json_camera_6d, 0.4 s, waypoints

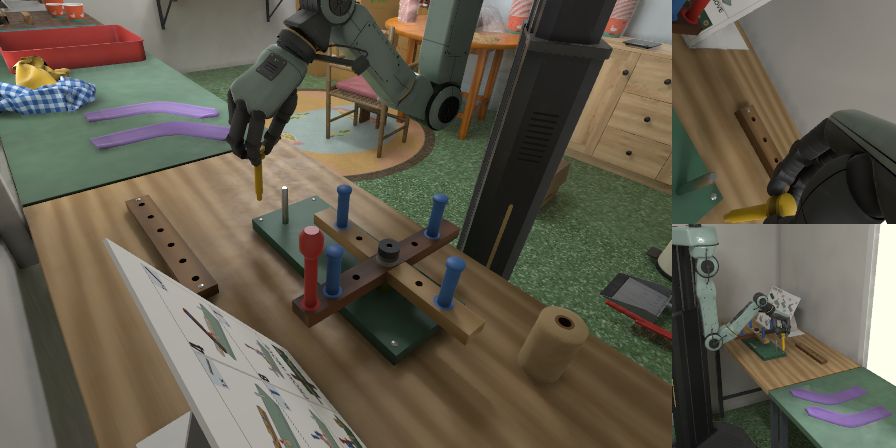R -133 -127 668, -29 67 69, -55 47 -69, 16, tips 19 37 148, 31 73 150, 8 72 150, -13 52 68. Base. Camera 448, 5 -81 -59
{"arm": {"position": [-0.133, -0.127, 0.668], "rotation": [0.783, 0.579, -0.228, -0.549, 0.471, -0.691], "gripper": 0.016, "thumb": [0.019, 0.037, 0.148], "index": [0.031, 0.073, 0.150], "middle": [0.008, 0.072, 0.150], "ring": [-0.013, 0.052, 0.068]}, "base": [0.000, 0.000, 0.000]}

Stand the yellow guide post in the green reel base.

{"arm": {"position": [-0.035, -0.115, 0.669], "rotation": [0.498, 0.728, -0.472, -0.844, 0.280, -0.458], "gripper": 0.001, "thumb": [0.020, 0.047, 0.147], "index": [0.030, 0.067, 0.148], "middle": [0.008, 0.069, 0.148], "ring": [-0.013, 0.051, 0.068]}, "base": [0.000, 0.000, 0.000]}
